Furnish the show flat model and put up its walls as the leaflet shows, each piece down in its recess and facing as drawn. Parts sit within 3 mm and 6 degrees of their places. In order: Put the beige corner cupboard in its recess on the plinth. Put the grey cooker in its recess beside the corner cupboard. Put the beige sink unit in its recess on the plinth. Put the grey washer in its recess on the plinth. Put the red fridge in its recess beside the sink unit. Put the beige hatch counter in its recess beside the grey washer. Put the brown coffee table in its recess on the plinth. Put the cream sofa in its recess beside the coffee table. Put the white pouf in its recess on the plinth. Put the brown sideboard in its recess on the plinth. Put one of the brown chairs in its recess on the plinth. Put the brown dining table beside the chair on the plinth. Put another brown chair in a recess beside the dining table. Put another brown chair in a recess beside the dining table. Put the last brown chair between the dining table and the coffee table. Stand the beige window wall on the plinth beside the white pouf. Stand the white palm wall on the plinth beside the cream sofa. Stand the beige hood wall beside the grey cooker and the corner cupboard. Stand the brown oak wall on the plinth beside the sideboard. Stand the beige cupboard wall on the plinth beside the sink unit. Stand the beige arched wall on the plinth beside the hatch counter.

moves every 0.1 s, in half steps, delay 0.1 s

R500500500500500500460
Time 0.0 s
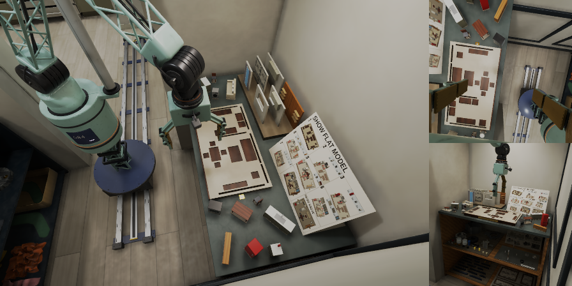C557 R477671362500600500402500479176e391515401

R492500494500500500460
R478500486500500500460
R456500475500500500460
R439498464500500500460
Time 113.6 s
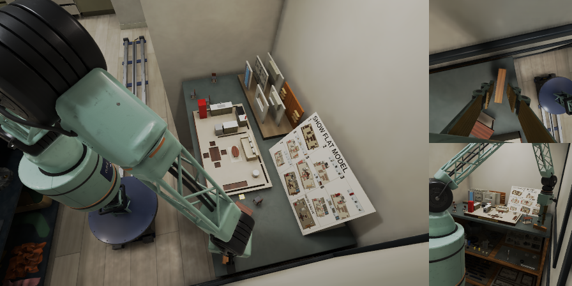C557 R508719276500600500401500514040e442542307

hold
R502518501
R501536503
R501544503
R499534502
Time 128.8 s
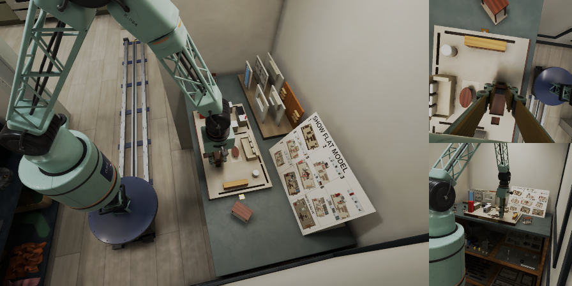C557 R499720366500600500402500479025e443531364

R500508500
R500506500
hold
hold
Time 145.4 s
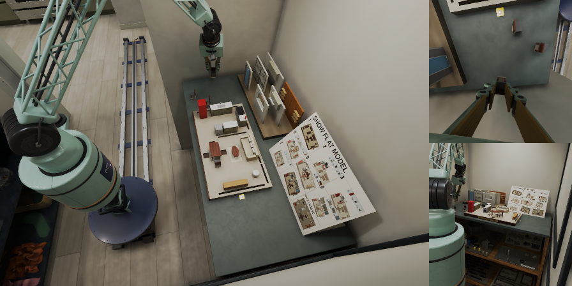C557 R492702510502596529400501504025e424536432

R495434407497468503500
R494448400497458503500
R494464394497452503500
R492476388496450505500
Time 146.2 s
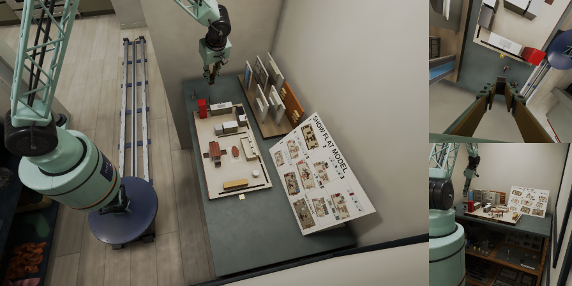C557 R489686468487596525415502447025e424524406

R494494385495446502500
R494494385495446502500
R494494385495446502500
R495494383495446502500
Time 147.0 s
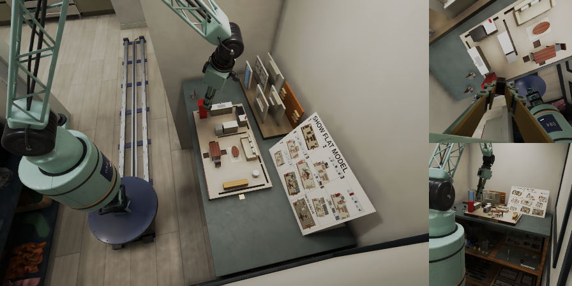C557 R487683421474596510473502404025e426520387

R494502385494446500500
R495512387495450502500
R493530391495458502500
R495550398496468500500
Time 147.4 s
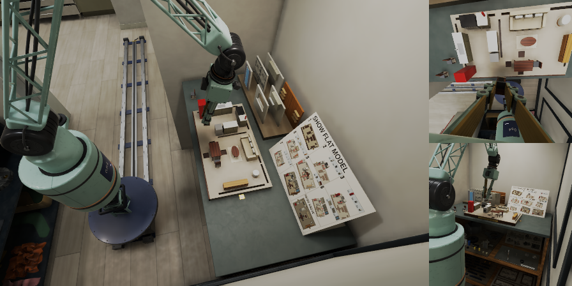C557 R485684398473596500509502400025e427520379

R496574416494480500500
R497588434
R498594458
R500586474
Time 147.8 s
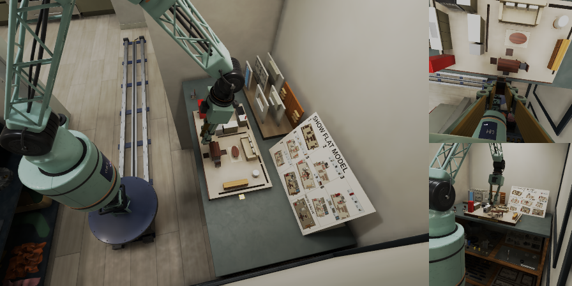C557 R485697383472596496520501402025e434524375

R499568487
R500552494499498497500
R501534498
R500524500
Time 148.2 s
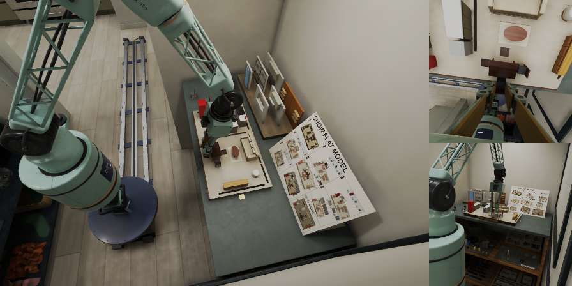C557 R484711379472596494520500402025e443532375

R500516500
R500510500
hold
hold
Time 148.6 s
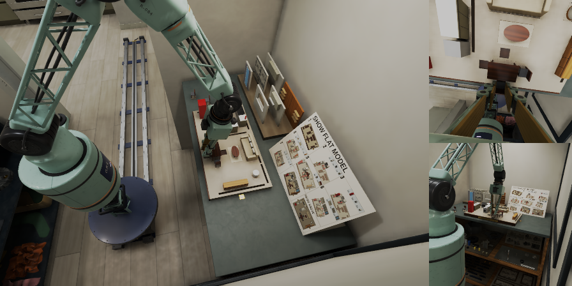C557 R484716379473596494521500402025e446534376

hold
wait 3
R499502502
R499504502
R499508502
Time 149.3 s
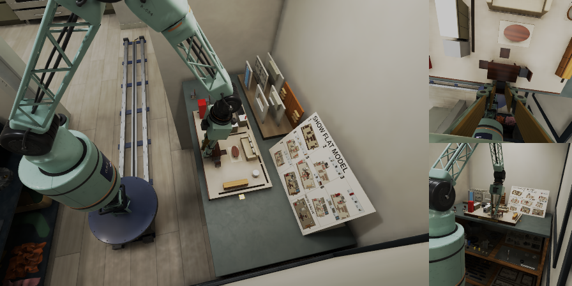C557 R484716379473596494521500402025e446534376

R498508499
R500508500
R500508500501500498500
R500508500
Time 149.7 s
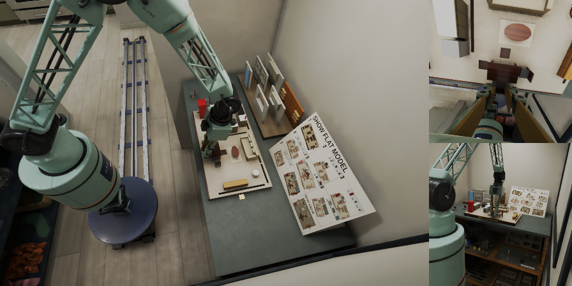C557 R484718379473596494521500402025e447535376

R500506500
hold
R500502500
hold
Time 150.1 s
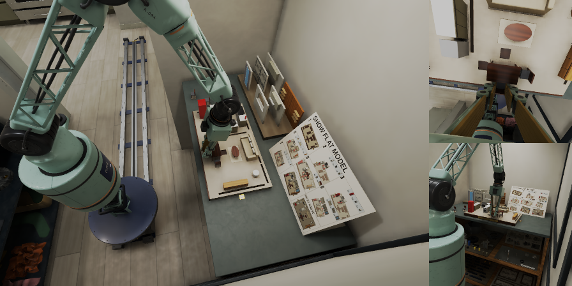C557 R484718379473596494521500402025e447536376

hold
R500500500500500500510
R500500500500500500509
hold
hold
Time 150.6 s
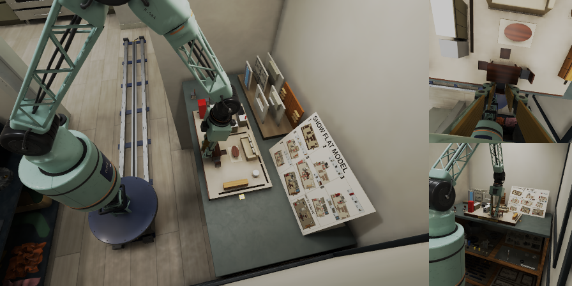C557 R484718379473596494521500402035e447536376

hold
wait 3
R500484500
R500464500
R497440501
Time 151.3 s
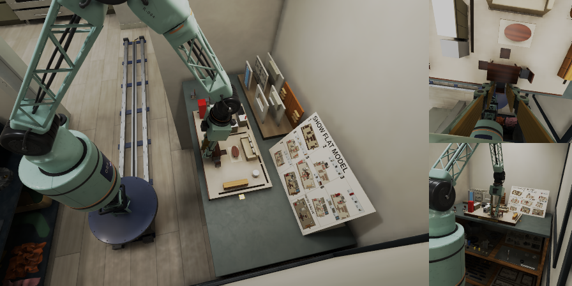C557 R484715379473596494521500402035e445533376

R495426507500500500507
R490410520
R482406534
R467434558501502498500
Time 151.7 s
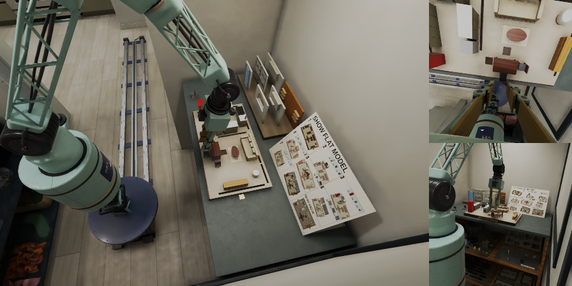C557 R482698383475597495521500402042e432523376

R453472582502504496500
R448502598502506496500
R449514602502506494500
R451520603503506493500
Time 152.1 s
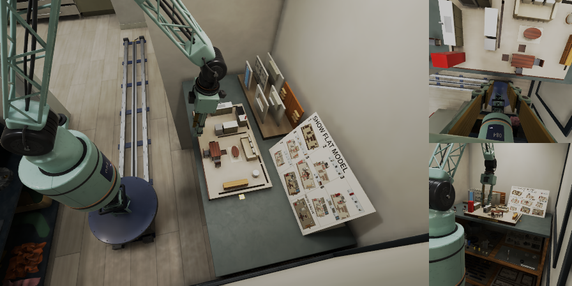C557 R472695401479598495517499402042e423518386

R452520604504506491500
R458518606506506492500
R464518608506506492500
R467520610506506492500
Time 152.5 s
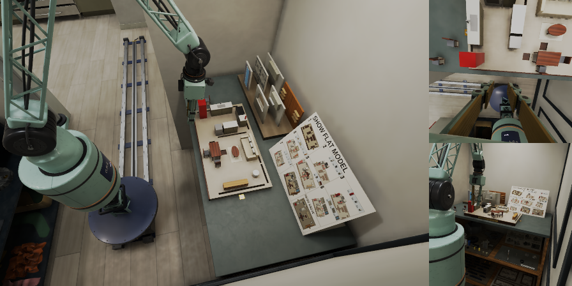C557 R464699422486599496514498401042e417517399

R473522612506506492500
R479520613506506492500
R487520614506506492500
R495520615506506492500
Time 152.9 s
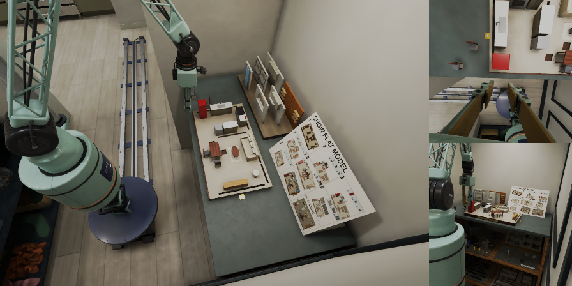C557 R459703445492600497509498400042e413519413

R504520614506506492500
R511520615506506492500
R511520613506506492500
R511520604505504493500
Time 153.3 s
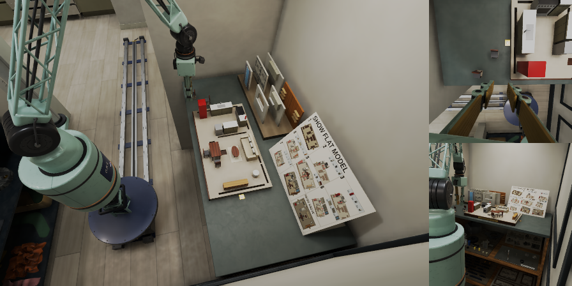C557 R460707468497600498505498400042e412525427

R510518591506502496500
R508518568506502496500
R505518550
R504518532
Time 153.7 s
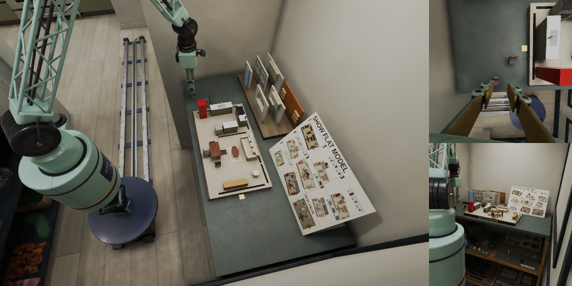C557 R462711482500600498503498400042e412530436

R503516519
R501512507
R501508503
R501506498
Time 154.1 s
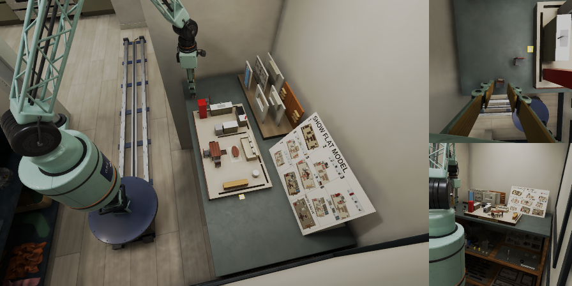C557 R462713485500600500504500400042e413532438

hold
R500500500
hold
hold
hold
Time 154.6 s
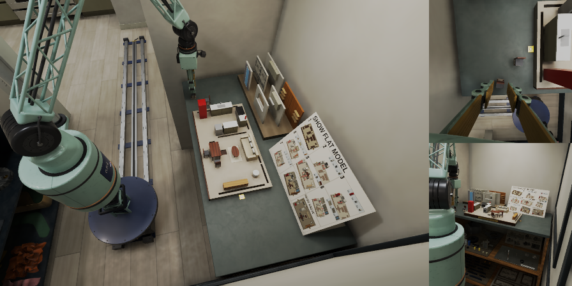C557 R462714485500600500503500400042e413532438

R500516500
R499534502
R499550502
R497550501
R500542500
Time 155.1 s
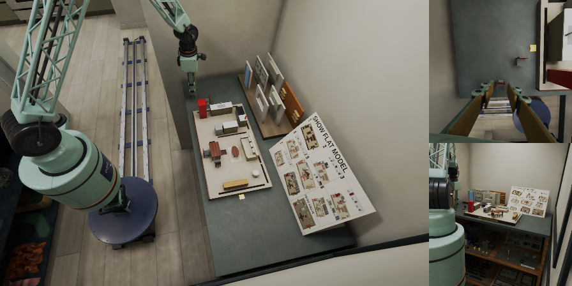C557 R462721485500600500503500400042e417537441

R500530500
R500518500
R500512500
hold
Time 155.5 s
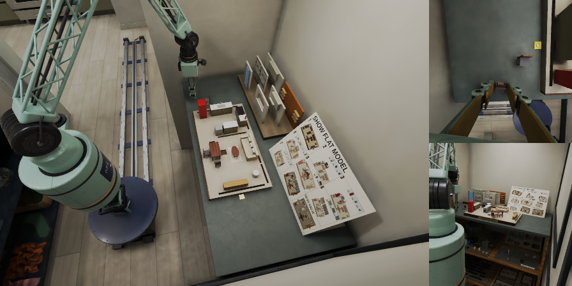C557 R462727485500600500503500400042e419540443

hold
hold
R500500500500500500474
hold
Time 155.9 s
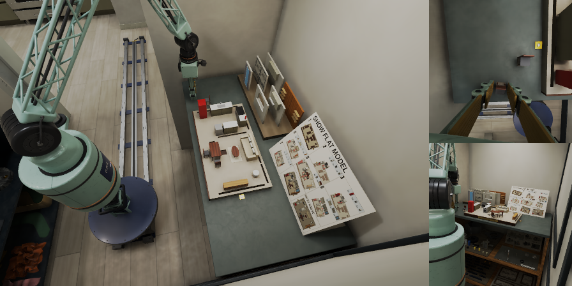C557 R462727485500600500503500400042e419540443

hold
hold
hold
hold
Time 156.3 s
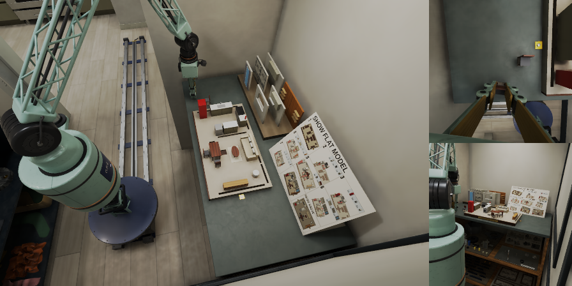C557 R462727485500600500503500400025e419541443

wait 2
R495488491
R490478478
R482474456500494500500
R474482437500486500500
R465488418499472502500
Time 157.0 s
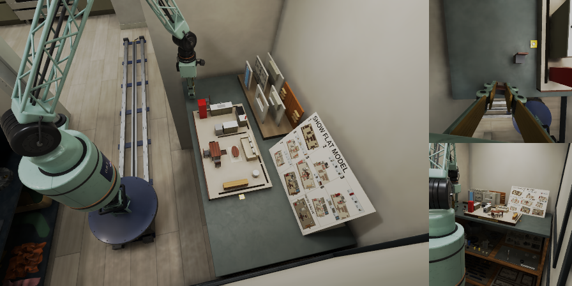C557 R459723479501600501506501400025e417535438

R460488408497460501500
R460490403497450501500
R463490402497444503500
R470492401495442502500
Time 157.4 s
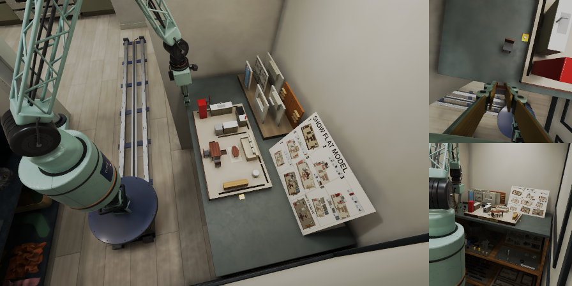C557 R452721460501600502536501407025e415527427

R480492398495442502500
R497492399495444502500
R512492399497442503500
R534494404497442501500
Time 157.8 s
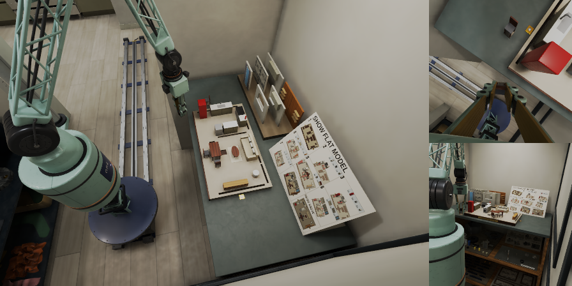C557 R449719440500600502570501429025e417523415

R548494410496442500500
R561492417496444500500
R573494424496444498500
R581494430496442498500
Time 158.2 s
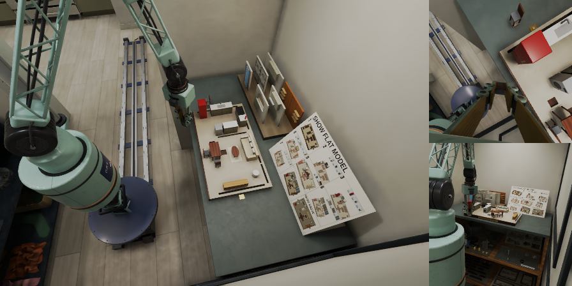C557 R459718422499600502593502463025e424522401

R585496436497442497500
R588496439495444496500
R587496441497450497500
R581498445497460497500
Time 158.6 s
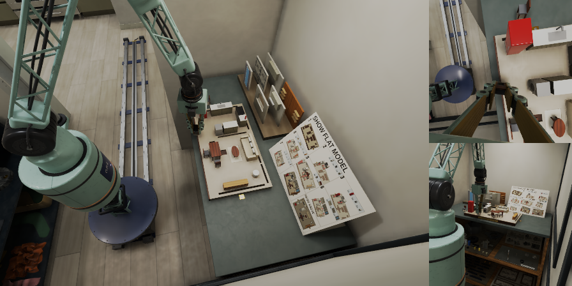C557 R475717409499600501600501503025e431525391

R573500450497472497500
R557502461497486497500
R545504471497494497500
R530508480
